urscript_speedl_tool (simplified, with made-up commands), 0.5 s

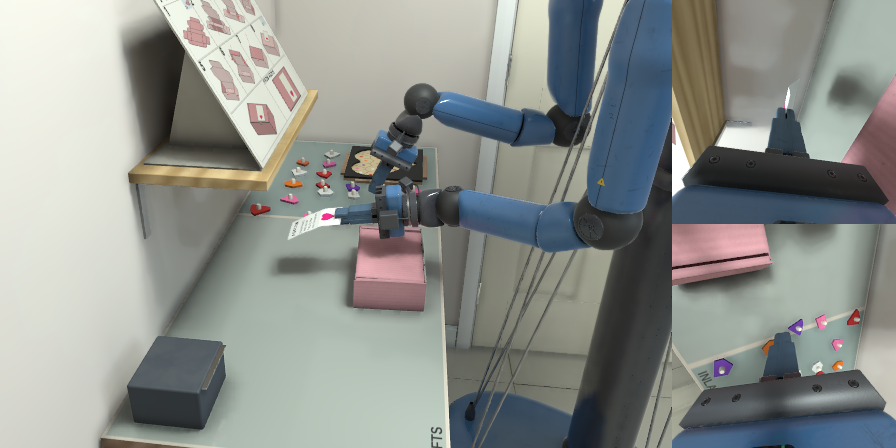R 92 586 1299, -42 91 3, -90 -42 8, 0. L 15 564 1107, -99 14 8, 14 99 -1, 0. Base. Camera 704, 0 47 88, 100 -1 0

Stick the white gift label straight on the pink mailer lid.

right: speedl(in_tool([0.000, 0.000, 0.000, 0.00, 0.00, 0.00]), a=5)
right: rq_move(255)
left: speedl(in_tool([0.030, 0.010, -0.057, 0.00, -0.01, 0.02]), a=5)
left: rq_move(255)
set_base([0.000, 0.000, 0.000])
